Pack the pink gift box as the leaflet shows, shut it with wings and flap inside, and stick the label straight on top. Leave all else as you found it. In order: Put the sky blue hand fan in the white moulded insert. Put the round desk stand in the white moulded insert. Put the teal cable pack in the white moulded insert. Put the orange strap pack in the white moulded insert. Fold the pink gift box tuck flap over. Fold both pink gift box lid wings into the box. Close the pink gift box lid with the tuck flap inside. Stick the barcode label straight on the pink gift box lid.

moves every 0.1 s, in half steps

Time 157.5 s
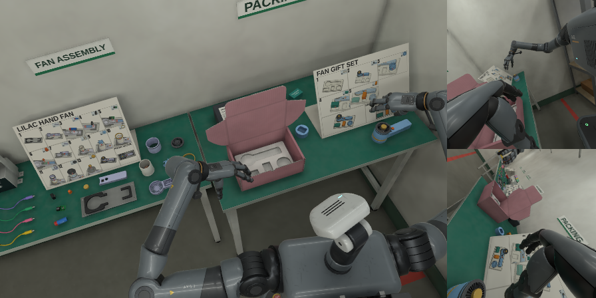C555 R627761467484587548405474515080t517498624i528594625m506595625r487540567e663763363 L482754387529595491413522455096t517513622i529394623m506393625r482393621e420745304

R536578502493484480500
R527582500494490485500
R514570500496494491500
R507550500
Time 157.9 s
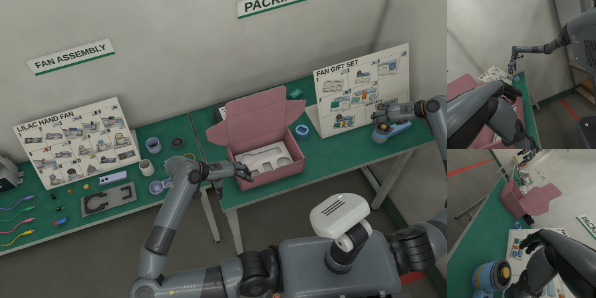C555 R632777467489589543402484509080t517498624i528595625m506595625r487540567e662765364 L482754387529595491413522455096t517513622i529394623m506393625r482393621e420745304

R503524500
hold
hold
hold
hold
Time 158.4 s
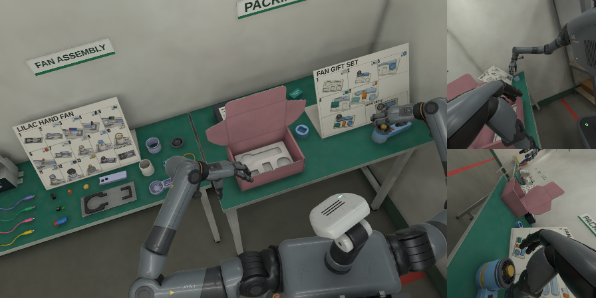C555 R632779467489589544402484509080t517498624i528595625m506595625r487540567e661767363 L482754387529595491413522455096t517513622i529394623m506393625r482393621e420744304

R502518503502498499500
R505538507502496499500
R505548507
R502546503500498500500
